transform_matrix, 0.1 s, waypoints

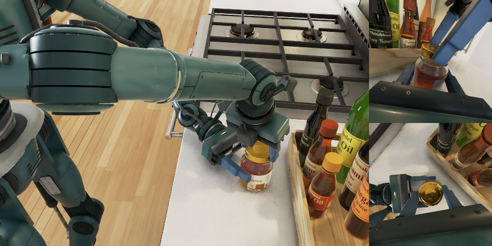R 595 -16 103, 19 29 -94, 84 -54 0, 58. L 597 -18 47, 75 -65 -9, -65 -76 1, 67. Camera 506 -569 595, -10 78 -62, 99 13 1
right matrix: 0.504 0.842 0.192 0.595 0.790 -0.539 0.292 -0.016 0.349 0.005 -0.937 0.103; gripper: 0.058
left matrix: 0.073 -0.654 0.753 0.597 -0.056 -0.756 -0.652 -0.018 0.996 0.005 -0.092 0.047; gripper: 0.067

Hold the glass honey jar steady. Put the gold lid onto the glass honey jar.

right matrix: 0.811 0.503 0.297 0.596 0.472 -0.864 0.174 -0.017 0.344 -0.001 -0.939 0.101; gripper: 0.048
left matrix: 0.082 -0.656 0.751 0.596 -0.062 -0.755 -0.653 -0.020 0.995 0.007 -0.102 0.046; gripper: 0.057
